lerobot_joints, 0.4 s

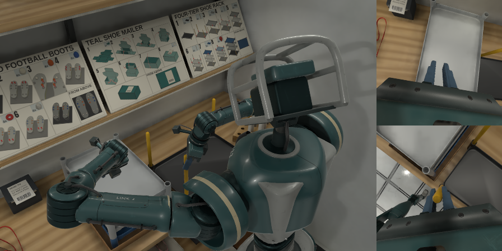R joints 72 31 -82 118 64 -80 38, 407 -26 230, 23 25 -94, 74 -67 1, 15. L joints 106 52 -119 110 62 -54 66, 543 230 260, 54 -4 -84, -7 -100 0, 18. Torso joints 505. Base. Camera -310 601 1127, 60 -53 -60, -67 -74 -1
{"right_j1.pos": 72.3, "right_j2.pos": 31.4, "right_j3.pos": -81.7, "right_j4.pos": 118.2, "right_j5.pos": 63.9, "right_j6.pos": -80.5, "right_j7.pos": 37.6, "right_grip.pos": 14, "left_j1.pos": 105.8, "left_j2.pos": 51.6, "left_j3.pos": -118.6, "left_j4.pos": 110.1, "left_j5.pos": 62.2, "left_j6.pos": -54.1, "left_j7.pos": 66.4, "left_grip.pos": 16, "t1.pos": 505.4, "forward.pos": 0.0, "left.pos": 0.0, "turn_left.pos": 0.0}

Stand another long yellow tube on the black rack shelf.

{"right_j1.pos": 70.6, "right_j2.pos": 31.8, "right_j3.pos": -82.8, "right_j4.pos": 118.4, "right_j5.pos": 61.8, "right_j6.pos": -79.4, "right_j7.pos": 37.9, "right_grip.pos": 0, "left_j1.pos": 105.8, "left_j2.pos": 51.6, "left_j3.pos": -118.6, "left_j4.pos": 110.1, "left_j5.pos": 62.2, "left_j6.pos": -54.1, "left_j7.pos": 66.4, "left_grip.pos": 16, "t1.pos": 505.4, "forward.pos": -0.1, "left.pos": 0.0, "turn_left.pos": 0.0}
